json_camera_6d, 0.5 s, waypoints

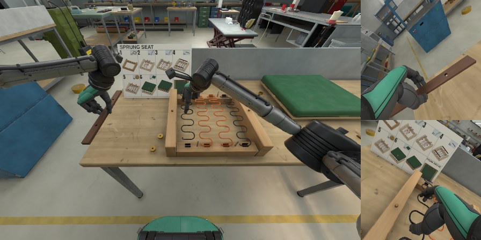R 25 -70 557, -17 73 66, -2 -68 74, 73, tips 16 3 124, 24 95 125, 6 88 125, -10 43 56, -22 42 51. L -303 -37 478, 0 69 72, 100 1 -2, 19, tips 15 -29 124, 24 -62 125, 7 -62 125, -10 -43 56, -22 -42 51. Base. Head 0 38. Camera 466, 0 -68 -73
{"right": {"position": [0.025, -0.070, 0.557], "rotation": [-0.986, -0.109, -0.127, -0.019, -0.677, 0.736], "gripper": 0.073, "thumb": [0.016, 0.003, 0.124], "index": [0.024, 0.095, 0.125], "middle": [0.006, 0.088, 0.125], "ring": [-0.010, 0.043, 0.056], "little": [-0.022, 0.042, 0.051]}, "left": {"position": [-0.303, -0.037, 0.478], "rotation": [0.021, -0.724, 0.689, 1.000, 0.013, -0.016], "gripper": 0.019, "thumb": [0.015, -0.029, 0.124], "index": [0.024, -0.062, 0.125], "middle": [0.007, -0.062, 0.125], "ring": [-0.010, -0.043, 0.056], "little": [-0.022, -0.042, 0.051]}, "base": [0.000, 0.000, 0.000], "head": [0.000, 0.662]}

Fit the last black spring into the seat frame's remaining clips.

{"right": {"position": [0.024, -0.048, 0.575], "rotation": [-0.994, -0.081, -0.072, 0.003, -0.684, 0.729], "gripper": 0.059, "thumb": [0.018, 0.025, 0.124], "index": [0.023, 0.080, 0.126], "middle": [0.006, 0.084, 0.125], "ring": [-0.011, 0.043, 0.055], "little": [-0.021, 0.042, 0.051]}, "left": {"position": [-0.303, -0.037, 0.478], "rotation": [0.021, -0.724, 0.689, 1.000, 0.013, -0.016], "gripper": 0.004, "thumb": [0.018, -0.049, 0.118], "index": [0.023, -0.052, 0.122], "middle": [0.006, -0.052, 0.121], "ring": [-0.010, -0.043, 0.056], "little": [-0.022, -0.042, 0.051]}, "base": [0.000, 0.000, 0.000], "head": [0.000, 0.662]}
